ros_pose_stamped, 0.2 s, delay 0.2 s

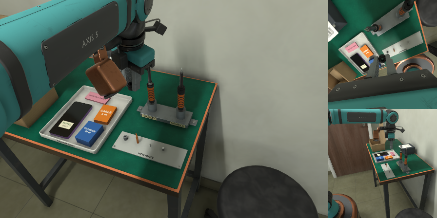R 690 9 181, 3 11 -99, -39 -91 -11, 19. Camera 238 -217 582, 67 21 -71, 27 -96 -3
pose: {position: {x: 0.6902, y: 0.0091, z: 0.1808}, orientation: {x: -0.978, y: 0.199, z: -0.005, w: 0.055}}
gripper: {position: 0.0193}

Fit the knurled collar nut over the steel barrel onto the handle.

pose: {position: {x: 0.7554, y: -0.0117, z: 0.2314}, orientation: {x: -0.982, y: 0.171, z: -0.011, w: 0.079}}
gripper: {position: 0.0002}
